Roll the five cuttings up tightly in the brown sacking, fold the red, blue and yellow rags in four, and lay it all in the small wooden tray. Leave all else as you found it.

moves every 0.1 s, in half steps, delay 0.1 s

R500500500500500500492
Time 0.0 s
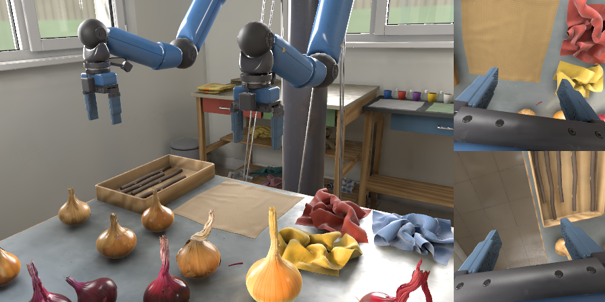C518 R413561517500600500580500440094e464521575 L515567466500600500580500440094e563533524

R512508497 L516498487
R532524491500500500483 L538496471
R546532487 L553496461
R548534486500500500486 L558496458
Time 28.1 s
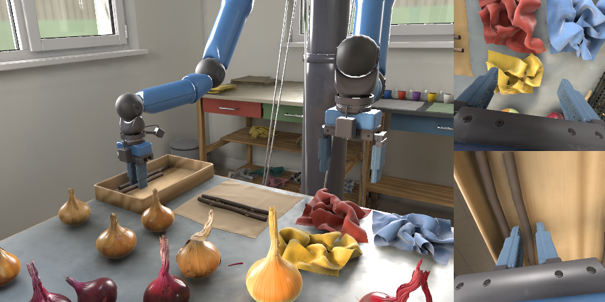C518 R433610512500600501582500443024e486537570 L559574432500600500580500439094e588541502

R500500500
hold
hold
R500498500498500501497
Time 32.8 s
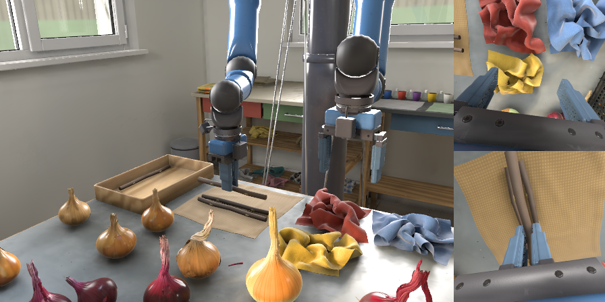C518 R499599477500600500560500580013e510536556 L559574432500600500580500439094e588541502

R503538498
R502540499
R502524499
R500506500
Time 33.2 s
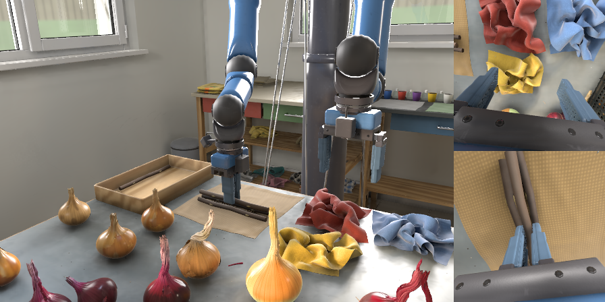C518 R500607476500600500559499581013e510535554 L559574432500600500580500439094e588541502

hold
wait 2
R500500500500500500505
hold
hold
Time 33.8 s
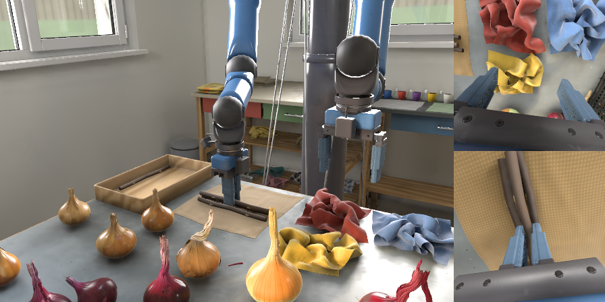C518 R500608476500600500559500581013e510534554 L559574432500600500580500439094e588541502

hold
hold
hold
hold
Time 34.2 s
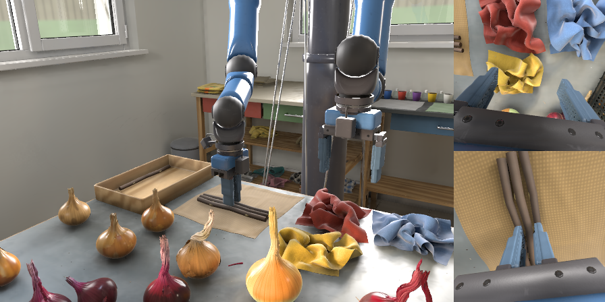C518 R500608476500600500559500581018e510534554 L559574432500600500580500439094e588541502

R500480500
R498462501
R499460503
R498466504501502502500
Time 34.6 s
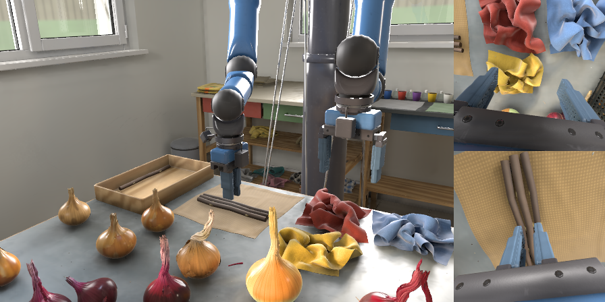C518 R499602476500600500559500581018e510535555 L559574432500600500580500439094e588541502

R493472504501514502500
R488480508500526500500
R477484512500530500500
R470484517500532500500
